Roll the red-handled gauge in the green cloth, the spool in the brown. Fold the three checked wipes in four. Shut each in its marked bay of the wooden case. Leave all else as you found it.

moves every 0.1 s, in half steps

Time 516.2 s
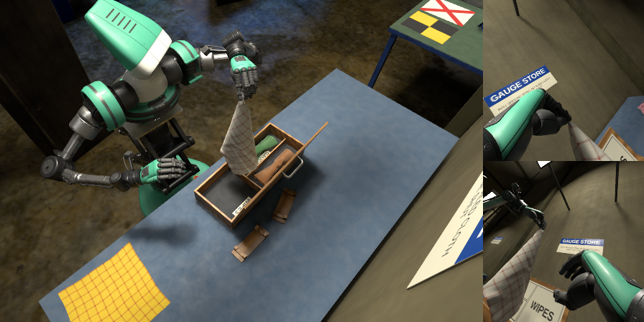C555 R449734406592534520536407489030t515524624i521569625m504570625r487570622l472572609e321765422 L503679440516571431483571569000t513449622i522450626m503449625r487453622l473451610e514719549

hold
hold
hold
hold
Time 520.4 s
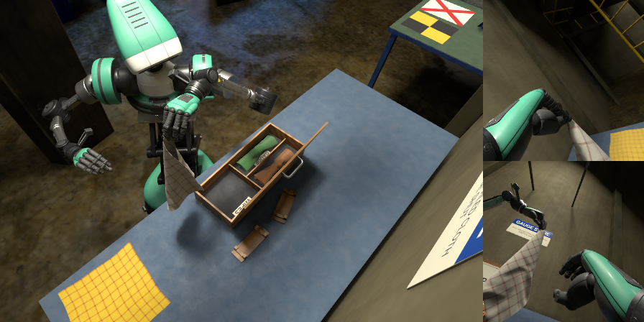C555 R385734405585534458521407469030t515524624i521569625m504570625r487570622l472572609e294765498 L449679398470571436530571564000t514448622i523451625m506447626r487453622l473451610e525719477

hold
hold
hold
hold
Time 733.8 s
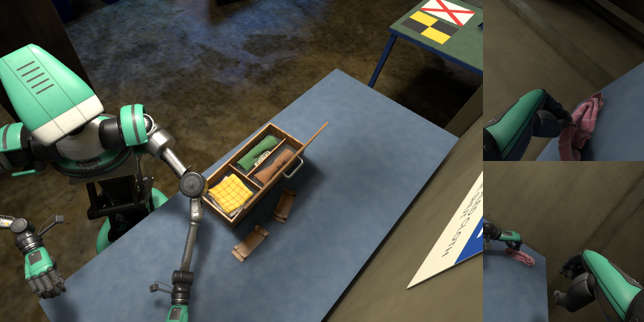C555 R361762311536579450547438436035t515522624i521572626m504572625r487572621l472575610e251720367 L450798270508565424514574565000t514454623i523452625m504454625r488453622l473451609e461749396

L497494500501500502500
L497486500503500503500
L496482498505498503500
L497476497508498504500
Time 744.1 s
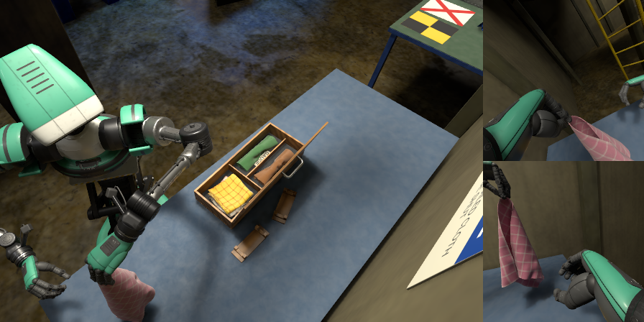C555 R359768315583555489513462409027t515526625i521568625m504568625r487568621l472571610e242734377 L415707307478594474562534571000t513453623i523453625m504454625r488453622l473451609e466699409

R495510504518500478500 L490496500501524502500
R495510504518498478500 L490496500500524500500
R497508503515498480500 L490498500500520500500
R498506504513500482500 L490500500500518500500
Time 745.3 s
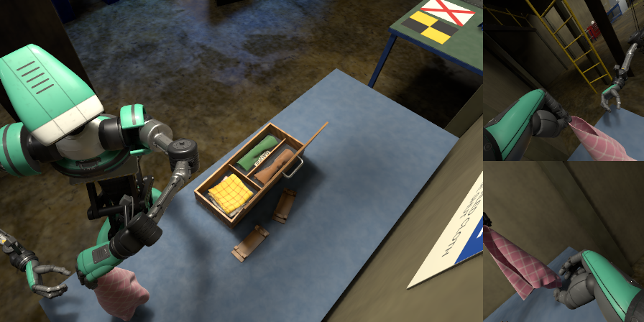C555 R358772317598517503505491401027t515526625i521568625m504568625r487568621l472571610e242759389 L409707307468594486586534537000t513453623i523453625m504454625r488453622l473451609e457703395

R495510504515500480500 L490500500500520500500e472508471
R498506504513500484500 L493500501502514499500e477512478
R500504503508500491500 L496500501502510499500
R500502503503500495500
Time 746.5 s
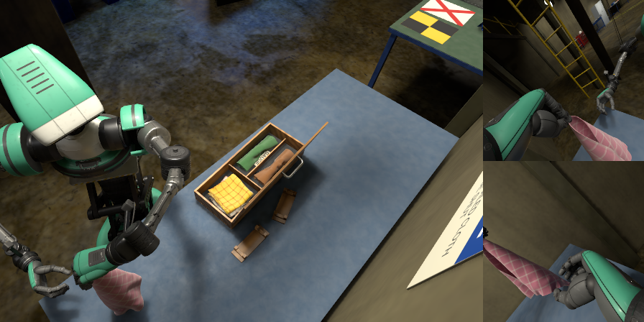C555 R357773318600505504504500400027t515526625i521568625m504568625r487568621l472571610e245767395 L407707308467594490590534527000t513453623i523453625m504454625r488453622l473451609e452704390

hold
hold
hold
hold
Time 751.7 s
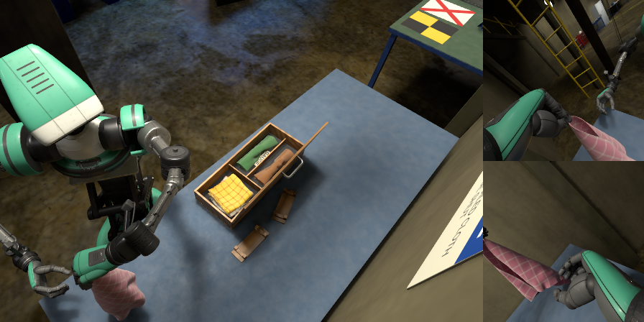C555 R357773318600505504504500400027t515526625i521568625m504568625r487568621l472571610e245767395 L407707308467594490590534527000t513453623i523453625m504454625r488453622l473451609e452704390

hold
hold
hold
hold
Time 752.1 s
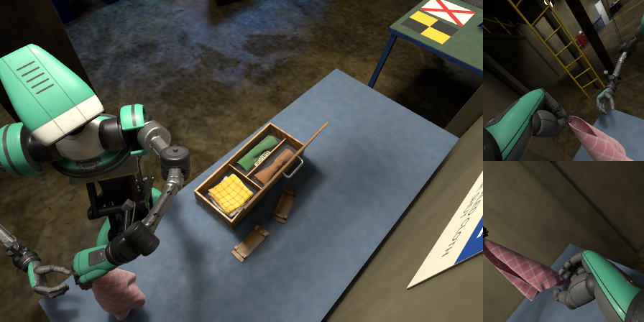C555 R357773318600505504504500400027t515526625i521568625m504568625r487568621l472571610e245767395 L407707308467594490590534527000t513453623i523453625m504454625r488453622l473451609e452704390

hold
hold
hold
hold
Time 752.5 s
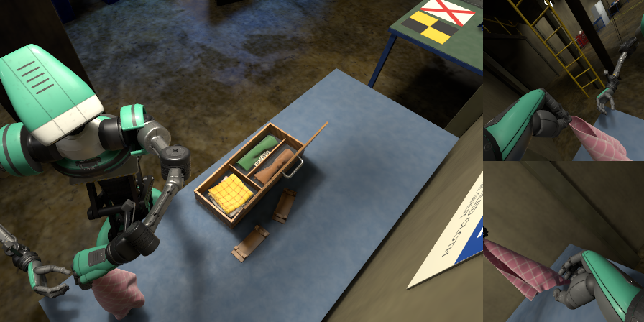C555 R357773318600505504504500400027t515526625i521568625m504568625r487568621l472571610e245767395 L407707308467594490590534527000t513453623i523453625m504454625r488453622l473451609e452704390

hold
hold
hold
hold
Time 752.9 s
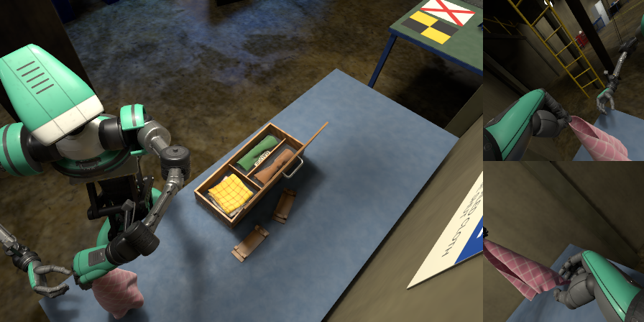C555 R357773318600505504504500400027t515526625i521568625m504568625r487568621l472571610e245767395 L407707308467594490590534527000t513453623i523453625m504454625r488453622l473451609e452704390

hold
hold
hold
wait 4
R501500502 L500504500
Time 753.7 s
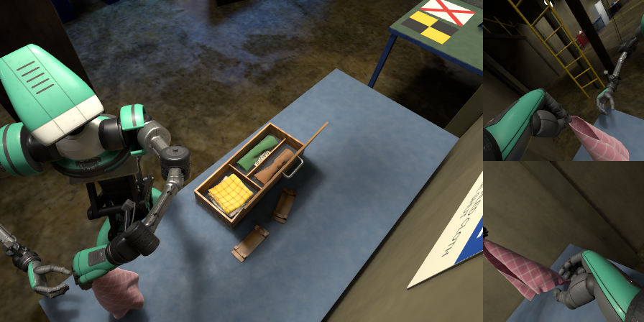C555 R357773318600505504504500400027t515526625i521568625m504568625r487568621l472571610e245767395 L407707308467594490590534527000t513453623i523453625m504454625r488453622l473451609e452704390

R504502505501498502500 L498508501
R505504509500496503500 L500516503
R504506512498496504500 L499522506
R507510515499496506500 L500530510
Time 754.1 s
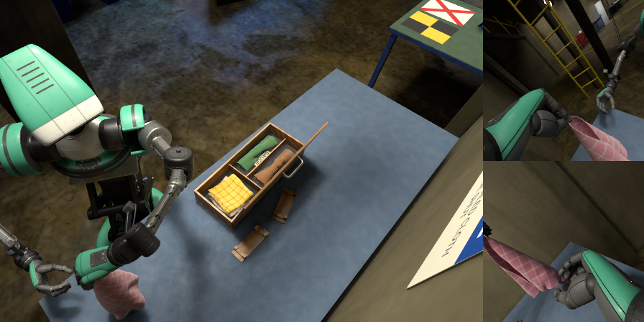C555 R358775320600507506506500400027t515526625i521568625m504568625r487568621l472571610e244766394 L407710308468594490590534527000t513453623i523453625m504454625r488453622l473451609e454706391

R508510517501494507500 L499532514
R508510517498494507500 L497530518
R508510517498494507500 L495528522
R509510518499494506500 L496524527
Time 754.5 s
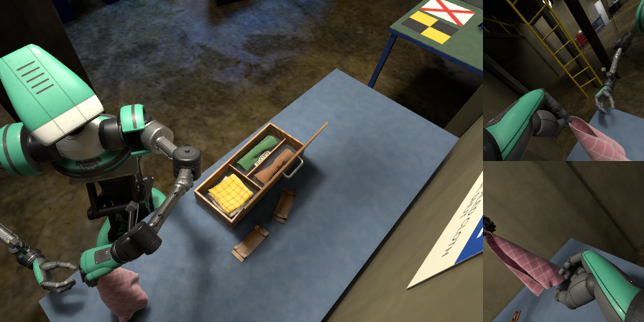C555 R360777324599512510510499401027t515526625i521568625m504568625r487568621l472571610e243764393 L406717312468594490590534527000t513453623i523453625m504454625r488453622l473451609e459710394

R509508518501494507500 L495522529
R508510517499494508500 L495520532e527508524
R508510517498494507500 L495516532e527508530
R508510517499494506500 L495512535e525508528
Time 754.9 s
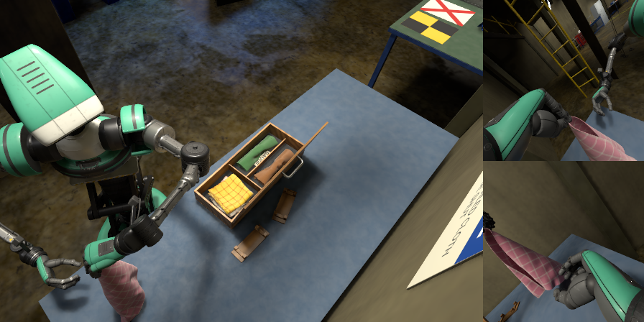C555 R361780327597517514515500401027t515526625i521568625m504568625r487568621l472571610e242761391 L405721319468594490590534527000t513453623i523453625m504454625r488453622l473451609e465713400

R509510518499492506500 L493510536e522506524
R508510517499492508500 L493508536e521506526
R508510517499494508500 L494504533e520506528
R507510515499496506500 L495506532e517504525
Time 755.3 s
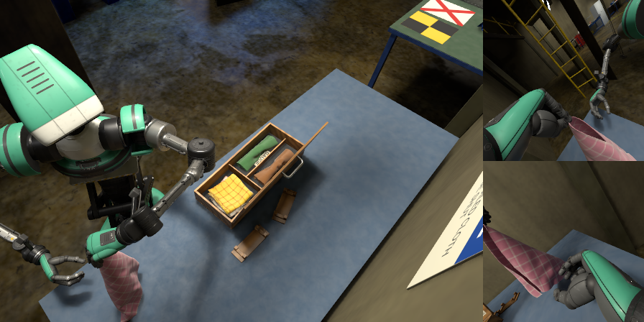C555 R363782331596522519519500402027t515526625i521568625m504568625r487568621l472571610e242757388 L403722326468594490590534527000t513453623i523453625m504454625r488453622l473451609e470714405

R506508513498496504500 L495504529
R503506510498496504500 L496502521
R502502506 L497500513
hold
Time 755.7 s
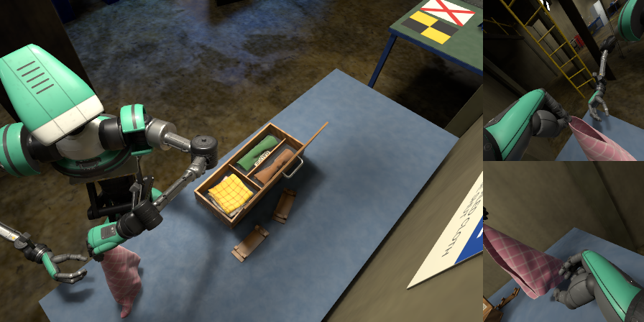C555 R364783333595524520521500402027t515526625i521568625m504568625r487568621l472571610e242756387 L403723330468594490590534527000t513453623i523453625m504454625r488453622l473451609e472715409

R501500502
hold
hold
hold
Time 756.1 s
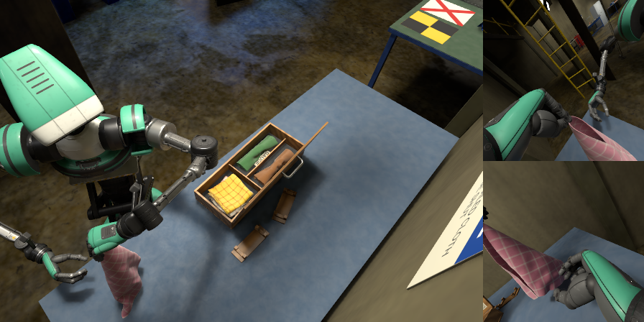C555 R364783333595524520521500402027t515526625i521568625m504568625r487568621l472571610e242756387 L403723330467594490590534527000t513453623i523453625m504454625r488453622l473451609e472715409

hold
hold
hold
hold
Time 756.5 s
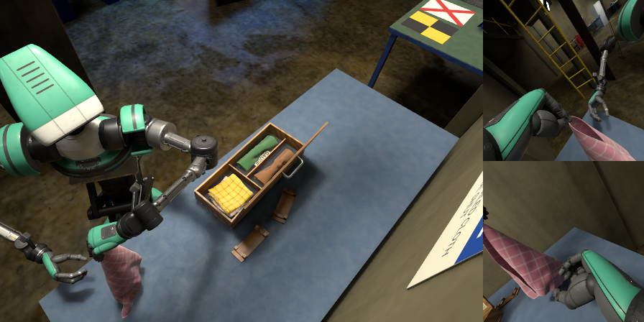C555 R364783333595524520521500402027t515526625i521568625m504568625r487568621l472571610e242756387 L403723330467594490590534527000t513453623i523453625m504454625r488453622l473451609e472715409

hold
hold
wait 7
R503500503
R507502505500502500500
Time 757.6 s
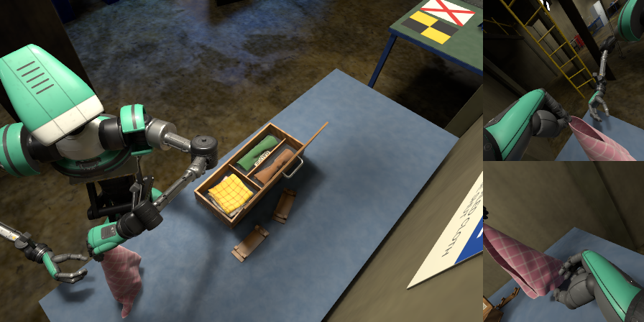C555 R364783333595524520521500402027t515526625i521568625m504568625r487568621l472571610e242756387 L403723330467594490590534527000t513453623i523453625m504454625r488453622l473451609e472715409

R515504509500504500500
R521506514500506500500
R526506520500508500500e511516494
R528508521500510500500e513526500
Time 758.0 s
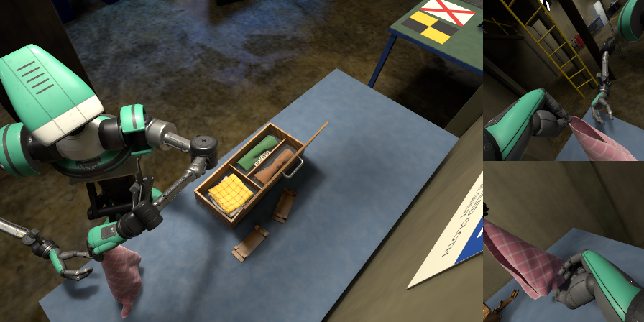C555 R369785336596524516516500401027t515526625i521568625m504568625r487568621l472571610e243758386 L403723330467594490590534527000t513453623i523453625m504454625r488453622l473451609e472715409

R530510522501512502500e517534505
R530508522500512500500e521540506
R530508522500510500500e523544510
R530510522500510500500e526548513
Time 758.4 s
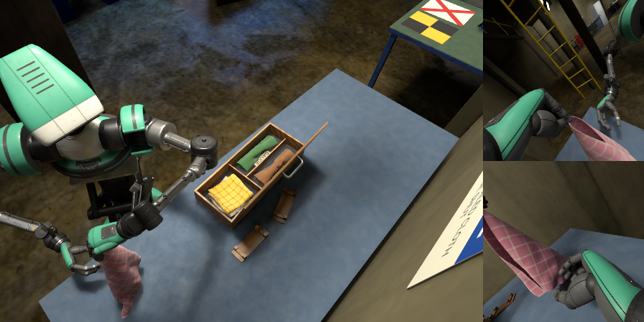C555 R375787340597524508509500400027t515526625i521568625m504567625r487568621l472571610e247766387 L403723330467594490590534527000t513453623i523453625m504454625r488453622l473451609e472715409

R532508520500510500500
R532510520500510500500
R534508519500510500500
R535506518
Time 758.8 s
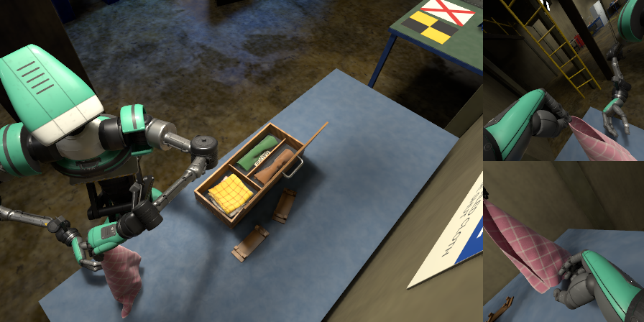C555 R382789344597524501502500400027t515526625i521568625m504567625r487568621l472571610e253775389 L403723330468594490590534527000t513453623i523453625m504454625r488453622l473451609e472715409

R535502515500504500500
R536500510
R536498507
R537498501
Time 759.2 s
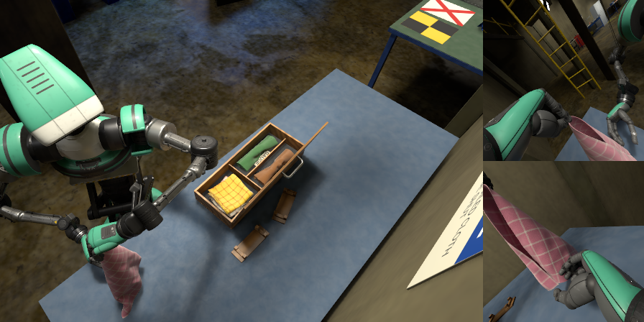C555 R389789345597524500500500400027t515526625i521568625m504567625r487568621l472571610e260781389 L403723330468594490590534527000t513453623i523453625m504454625r488453622l473451609e472715409

R531500493
R523498487
R514498486
R507500489e507496487
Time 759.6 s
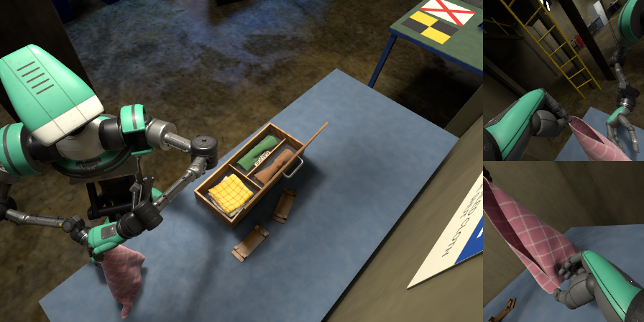C555 R394789343597524500500500400027t515526625i521568625m504567625r487568621l472571610e265783386 L403723330468594490590534527000t513453623i523453625m504454625r488453622l473451609e472715409

hold
R500500500
hold
hold
